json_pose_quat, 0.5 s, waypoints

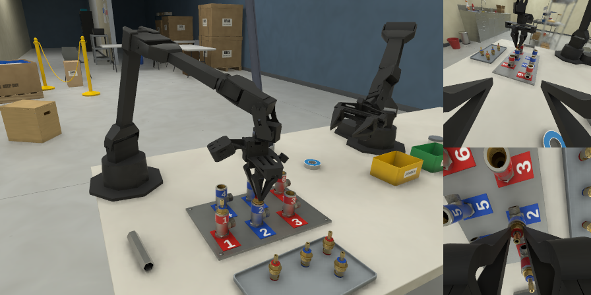R 383 -194 87, -1 -1 -100, 100 -7 -1, 16. L 251 132 159, 34 -86 -37, -92 -39 6, 66. Camera 918 -468 440, -88 30 -37, 33 95 0
{"right": {"position": [0.383, -0.194, 0.087], "rotation": [0.001, 0.733, 0.680, -0.005], "gripper": 0.016}, "left": {"position": [0.251, 0.132, 0.159], "rotation": [0.329, 0.699, -0.445, 0.453], "gripper": 0.066}}

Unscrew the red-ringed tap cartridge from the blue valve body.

{"right": {"rotation": [-0.001, 0.427, 0.904, -0.005], "gripper": 0.011}, "left": {"rotation": [0.330, 0.699, -0.444, 0.453]}}
